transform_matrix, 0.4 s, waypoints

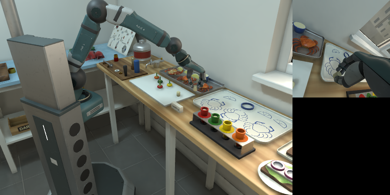R 377 -497 113, 0 1 -100, 51 -86 0, 13, tips 15 33 124, 24 61 125, 7 61 126. Base. Camera -632 -863 605, 74 48 -46, 53 -85 -4
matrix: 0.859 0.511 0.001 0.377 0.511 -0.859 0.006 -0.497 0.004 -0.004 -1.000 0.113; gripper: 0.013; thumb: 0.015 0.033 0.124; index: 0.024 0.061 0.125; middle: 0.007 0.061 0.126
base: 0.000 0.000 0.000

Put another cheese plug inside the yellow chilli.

matrix: 0.958 0.286 0.000 0.260 0.286 -0.958 0.004 -0.617 0.001 -0.004 -1.000 0.135; gripper: 0.000; thumb: 0.015 0.036 0.123; index: 0.024 0.059 0.125; middle: 0.006 0.060 0.125
